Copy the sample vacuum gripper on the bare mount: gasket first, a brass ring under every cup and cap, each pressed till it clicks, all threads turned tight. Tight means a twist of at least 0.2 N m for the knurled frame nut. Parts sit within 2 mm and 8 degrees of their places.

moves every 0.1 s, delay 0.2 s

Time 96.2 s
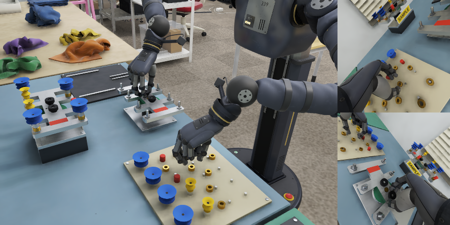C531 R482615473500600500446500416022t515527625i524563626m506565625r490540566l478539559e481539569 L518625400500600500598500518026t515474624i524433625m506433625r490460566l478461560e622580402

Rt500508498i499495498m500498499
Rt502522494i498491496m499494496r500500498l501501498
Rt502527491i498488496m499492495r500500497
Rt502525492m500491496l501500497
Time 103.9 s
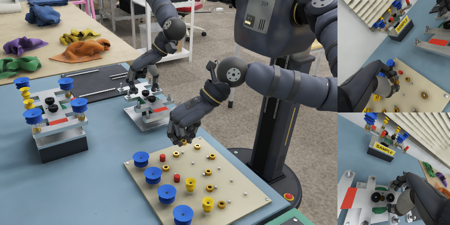C531 R481612473501600499400501491041t512516624i524572625m506573625r490540566l479539559e485540550 L511616410499600500598501518010t515467625i524442625m506442626r490458556l478459552e615581402

R492474517500499500500 L468486545e455503512
R485476531500497500500 L468487546e455502515
R480480541500494500500 L468488546
R478485545500492500500 L468489546
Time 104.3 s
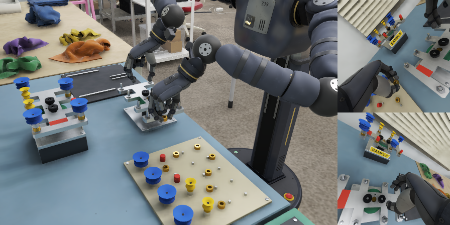C531 R478602478500600499401500490037t515521624i524572625m506573625r490540566l479539559e485534555 L497610430500600500598501518010t515467625i524442625m506442626r490457556l478458551e597582406

R478488546500492500500 L469491545
R478489545500491500500 L469492545
R479490545501490500500 L468494545
R478491546501490500500 L468494546500500500500
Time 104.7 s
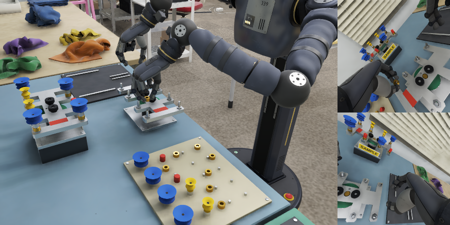C531 R469596498500600499402500479037t515521624i524572625m506573625r490540566l479539559e483531579 L484605450500600500598500518010t515467625i524442625m506442626r490457556l478458551e578582415

R478493547500490500500 L468495546e462490533
R478494547500491500500 L469495546e465488534
R478495546500491500500 L471498542
R478495545500491500500 L475502536
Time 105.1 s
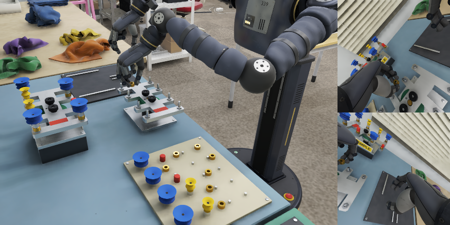C531 R459592518500600499407500464037t515521624i524572625m506573625r490540566l479539559e487533605 L470603470500600500598500518010t515467625i524442625m506442626r490457556l478458551e560580429

R479496541500493500500 L482508526
R482497536501494500500 L490513514
R487497528501495500500 L496513505
R491498520
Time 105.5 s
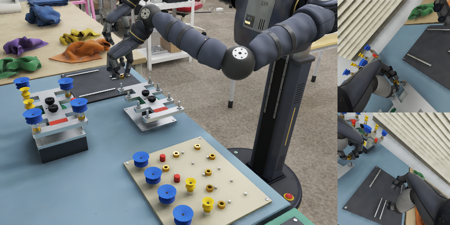C531 R450591537501600499412500453037t515521624i524572625m506573625r490540566l479539559e497538624 L460605484500600499598500518010t515467625i524442625m506442626r490457556l478458551e550577443

R494499512500499500500
R497499506
hold
hold
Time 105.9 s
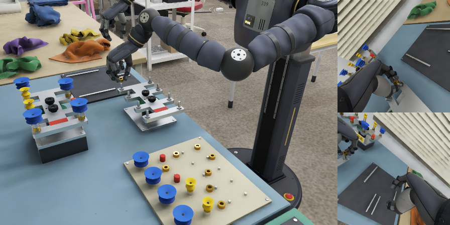C531 R447590545500600500413500450037t515521624i524572625m506573625r490540566l479539559e501541631 L460607485500600500598500518010t515467625i524442625m506442626r490457556l478458551e549578445

hold
hold
hold
L500501500
L501503499
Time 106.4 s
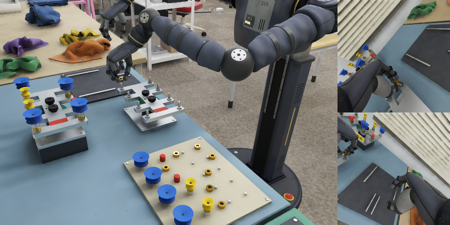C531 R447590545501600500413500450037t515521624i524572625m506573625r490540566l479539559e502541631 L460607485500600500598500518010t515467625i524442625m506442626r490457556l478458551e549578445

L501505499
L501505499
L500505500
L500505500
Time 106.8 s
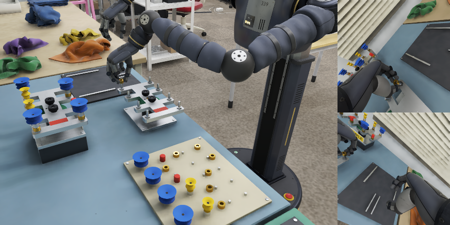C531 R447590545501600500413500450037t515521624i524572625m506573625r490540566l479539559e502541631 L460609484500600500598500518010t515467625i524442625m506442626r490457556l478458551e550579445

L500505500t500491498m500507497
L500505500
L501506500
L501506500
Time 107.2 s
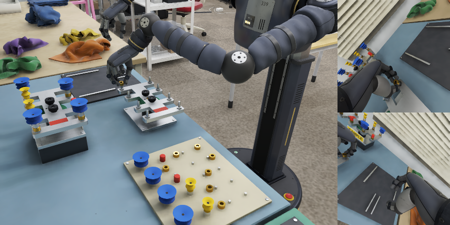C531 R447590545501600500413500450037t515521624i524572625m506573625r490540566l479539559e502541631 L460611484500600500598500518010t515467625i524442625m506442626r490457556l478458551e550580445

L501505500
L500505500
L500504500
L501502500
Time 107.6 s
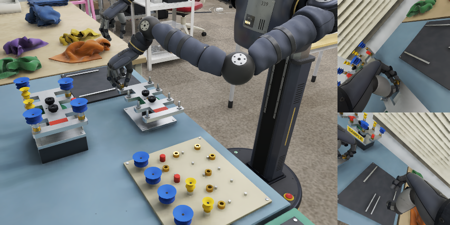C531 R447590545501600500413500450037t515521624i524572625m506573625r490540566l479539559e502541631 L460614484500600500598500518010t515467625i524442625m506443626r490457556l478458551e551581445

hold
hold
Lt500495499i499502500m500503499
Lt500501500i500501500m500501500
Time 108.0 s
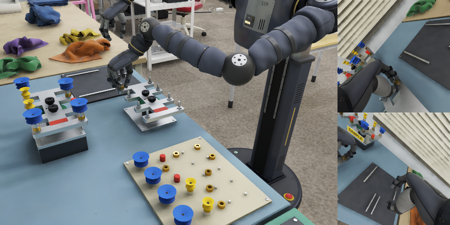C531 R447590545501600500413500450037t515521624i524572625m506573625r490540566l479539559e502541631 L460614484500600500598500518010t515467625i524442625m506443626r490457556l478458551e551582445

L500499500t500502500i500499500m500499500
Lt500503500i500497500m500497500
Lt500503500i500496500m500496500
Lt500506500i500492500m500491500r500501502l500501501
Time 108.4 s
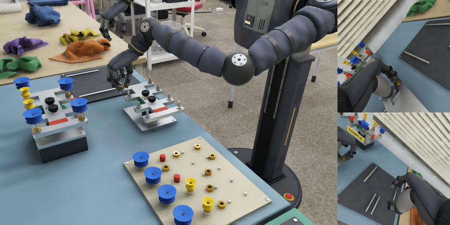C531 R447590545501600500413500450037t515521624i524572625m506573625r490540566l479539559e502541631 L460614484500600500598500518013t515469625i524441625m506441626r490457556l478458551e551582445

Lt500504499i500494499m500493499r500503503l501503503
Li500496500r500501505l500501503
Lt500500499r500501504l501502504
Ll501501505
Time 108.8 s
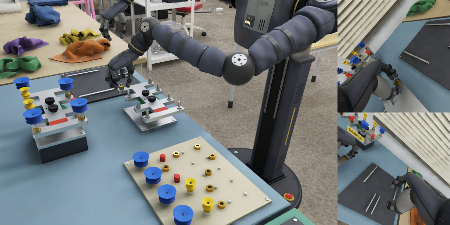C531 R447590545501600500413500450037t515521624i524572625m506573625r490540566l479539559e502541631 L460614485500600500598500518026t515474625i524433625m506433625r490459558l478460553e551582445

Li499500500r500500502
L501499499r500500502l500499503
L501493499r500500502l500500502
L501484499r500500502
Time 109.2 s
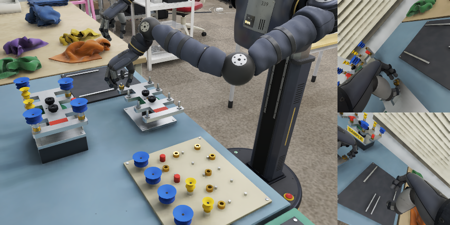C531 R447590545501600500413500450037t515521624i524572625m506573625r490540566l479539559e502541631 L460614484500600500598500518027t515474624i524432625m506432625r490459562l479461558e551582445

L508478493r500500502
L521478481500499500500e511494476
L532485470501498500500r500501502e521500466
L538494463501497500500e529506463
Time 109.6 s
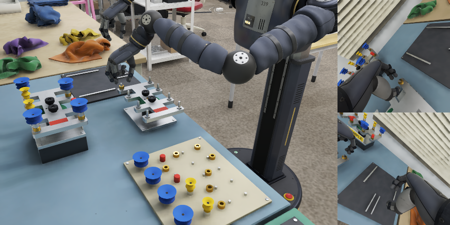C531 R447590545501600500413500450037t515521624i524572625m506573625r490540566l479539559e502541631 L462607482500600500598500518027t515474624i523432625m506432625r490459565l479461560e551580443

L540503461500497499500
L540506462500497499500
L540508463500497499500
L540509462500497499500
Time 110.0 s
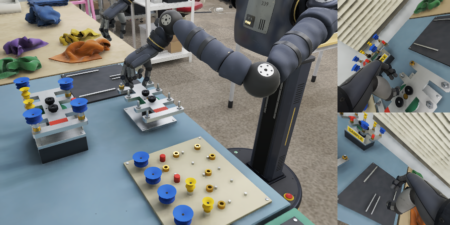C531 R447590545501600500413500450037t515521624i524572625m506573625r490540566l479539559e502541631 L478605466499600500598501522027t515474624i523433625m506432625r490460566l479461560e563582428

L541510462500496499500
L540511462500496499500e547502474
L539513463500496499500
L539513463500497499500
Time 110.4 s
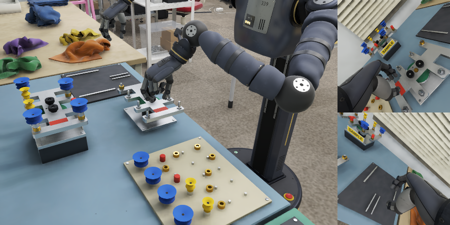C531 R447590545501600500413500450037t515521624i524572625m506573625r490540566l479539559e502541631 L496609450500600500596500527027t515474624i523433625m506432625r490460566l479461560e581586415

R500500500 L539514464501497500500
L538515464500497500500
L535517467500497499500
L529518472
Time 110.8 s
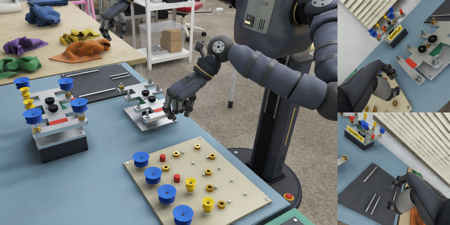C531 R447590545501600500413500450037t515521624i524572625m506573625r490540566l479539559e502541631 L512615434499600500595500532027t515474624i523433625m506432625r490460566l479461560e603586406

L521518480500499500500
L511518490500499500500
L504514497
L501507499
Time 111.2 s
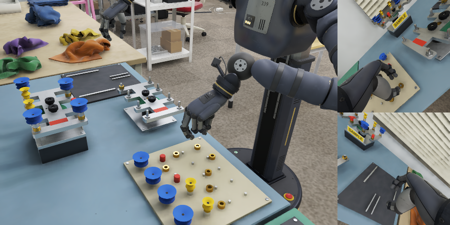C531 R447590545501600500413500450037t515521624i524572625m506573625r490540566l479539559e502541631 L523623423500600500594500534027t515474624i523433625m506432625r490460566l479461560e621583403

hold
L500500500
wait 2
L499508500
L499516500
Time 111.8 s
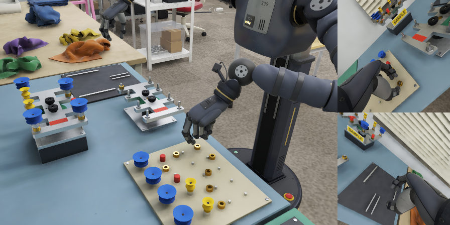C531 R447590545501600500413500450037t515521624i524572625m506573625r490540566l479539559e502541631 L524625423500600500594500535027t515474624i523433625m506432625r490460566l479461560e623584403

L500518500499500500500e501503501
Re501497501 L500513500
L500507500
hold
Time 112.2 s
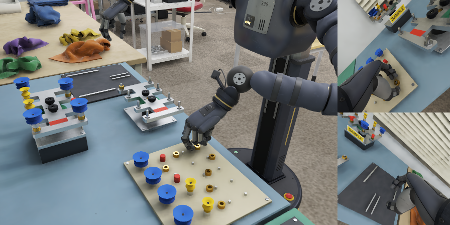C531 R447590545501600500413500450037t515521624i524572625m506573625r490540566l479539559e502541631 L524632423500600500594500535027t515474624i523433625m506432625r490460566l479461560e623585404

Lt501498500i500501500m500501500r500499499
Lt501494499i500503499m500503499r500500498l500499498
Lt501492499i500504499m500504499r500500497l501500497
Lr500500497l501499497
Li500502500m500502500r500500497l501499497
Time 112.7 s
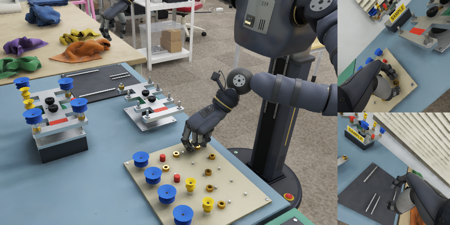C531 R447590545501600500413500450037t515521624i524572625m506573625r490540566l479539559e502540631 L523632423500600500594500535024t515473624i523434625m506433625r490460565l479461559e623585404

L500500500t500496499i500502500m500502500r500500497
L500497500i500502500m500502500r500500497l500500498
L500494500i500503500m500502500r500500497l500500498
L500491500t500497500l500500498
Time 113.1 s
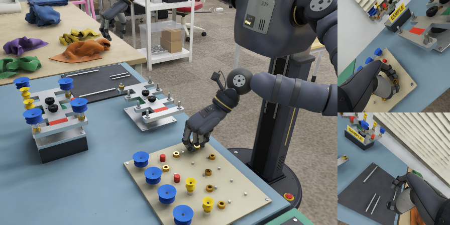C531 R447590545501600500413500450037t515521624i524572625m506573625r490540566l479539559e502540631 L524632423500600500594500535014t515466623i523437624m506437624r491460562l479460555e623585404

L500485500m500503500r500499497l500499498
L498479502t500496499i500502499m500503499l500499498
L489473509t501495499i500503500m500503499
L478471518m500503499r499499499l500499499
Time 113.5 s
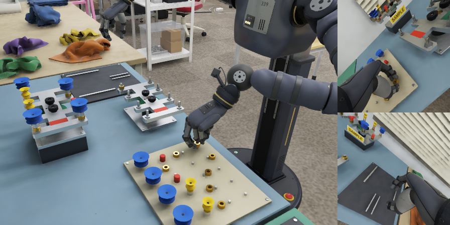C531 R447590545501600500413500450037t515521624i524572625m506573625r490540566l479539559e502540631 L524628423500600500594500535012t515466623i523439625m506438625r491460558l479460553e623584403

L469474526
L464480530t500494499i499504499m500504499r499498499
L461485532
L461487533
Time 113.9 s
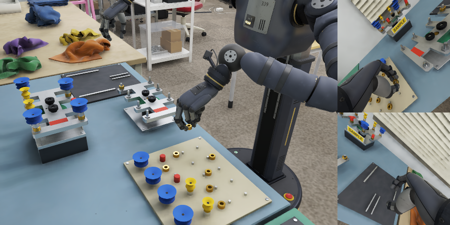C531 R447590545500600500413500450037t515521624i524572625m506573625r490540566l479539559e502540631 L515617430500600500594500535011t516465623i524439625m506439625r490459556l478458551e610585404

L461488533e450498518
L461489533
L461490533
L461492533
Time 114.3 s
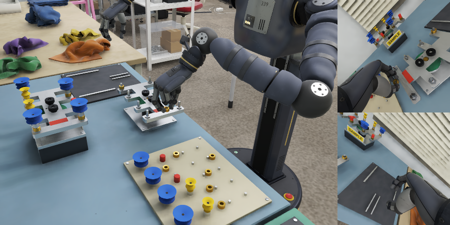C531 R447590545500600500413500450037t515521624i524572625m506573625r490540566l479539559e502540631 L499611444501600500594500535011t516466624i523440625m507439625r490457556l478458551e587586412

L461494533501500501500
L462494532
L467496528
L472498524
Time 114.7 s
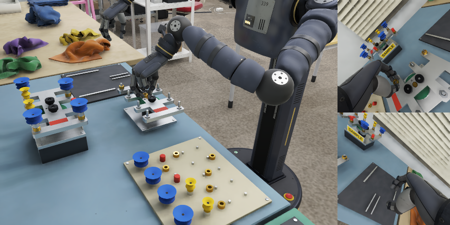C531 R447590545500600500413500450037t515521624i524572625m506573625r490540566l479539559e502540631 L481607459501600500594499535011t516466624i523440625m507439625r490457556l478458551e568584424

L480502517e484494516
L488505510t500493498i500504499
L495504504
hold
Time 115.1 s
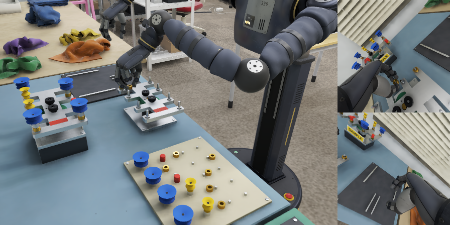C531 R447590545501600500413500450037t515521624i524572625m506573625r490540566l479539559e502540631 L469607469500600500594500535011t516466624i523440625m507439625r490457556l478458551e557581434

hold
hold
hold
L501500500
L502502501
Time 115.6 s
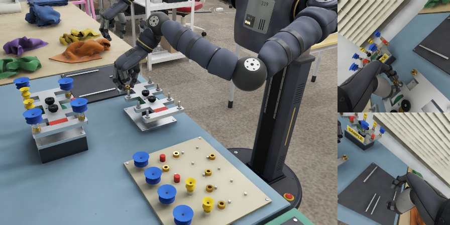C531 R447590545501600500413500450037t515521624i524572625m506573625r490540566l479539559e502540631 L468608470500600500594500535011t515465624i524440625m507439625r490457556l478458551e556581435

L502504501
L501505500
L500505500
L500506499
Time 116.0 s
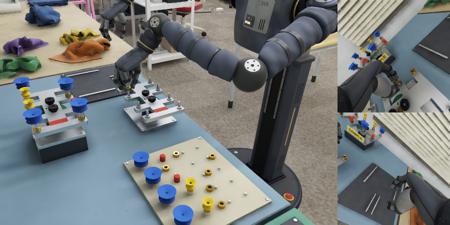C531 R447590545501600500413500450037t515521624i524572625m506573625r490540566l479539559e502540631 L468609471500600501594500535011t515465624i524440625m507439625r490457556l478458551e557582435

L500506500t501492498i499504499
L501505500
L500505500
L500505500
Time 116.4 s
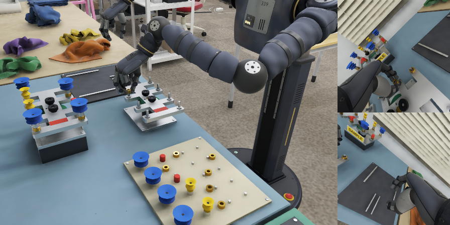C531 R447590545501600500413500450037t515521624i524572625m506573625r490540566l479539559e502540631 L468611471500600501594500535011t515465624i524440625m507439625r490457556l478458551e557583435

L500505500
L500505500
L500504500
L501502500
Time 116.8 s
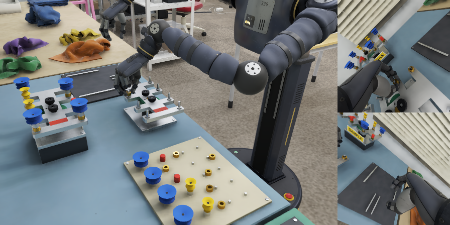C531 R447590545501600500413500450037t515521624i524572625m506573625r490540566l479539559e502540631 L468614471500600500594500535011t516465624i524440625m507439625r490457556l478458551e558584436

hold
hold
hold
Lt501496499i499502500m500502500
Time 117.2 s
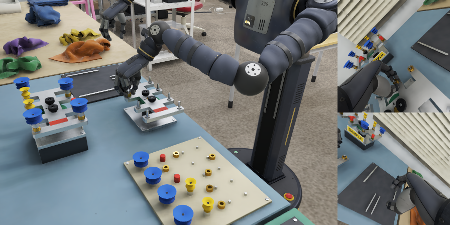C531 R447590545501600500413500450037t515521624i524572625m506573625r490540566l479539559e502540631 L468614471500600501594500535011t516465624i524440626m507439625r490457556l478458551e558585436

L500499500t500501500i500501500m500501500
Lt500502500i500499500m500499500
L500497500t500503500i500497500m500497500
L501490498t500503500i500496500m500496500
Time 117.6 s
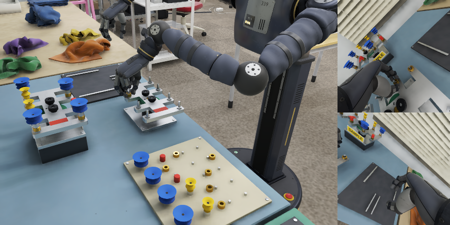C531 R447590545501600500413500450037t515521624i524572625m506573625r490540566l479539559e502540631 L468614471500600501594500535012t516467624i524440626m507439626r490457556l478458551e558585436

L505482494500501500500t500505500i500494500m500495500r500501502l500501501
L514481481500505500500r501503503l500500503
L523484467500510500500t500503500r500502506l500501504
L529489458500515500500r500501504l501503504e535496461
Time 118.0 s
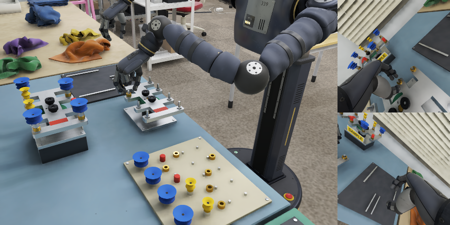C531 R447590545501600500413500450037t515521624i524572625m506573625r490540566l479539559e502540631 L470609469500600500594500533022t515471624i524434626m507434625r490458557l478459552e558583434

L531494455500519499500l501502505e541495461
L531497456500522499500t500501500r500500502e544496465
L531499457501523500500r500500502
L531501456501524500500r500500502l500500502
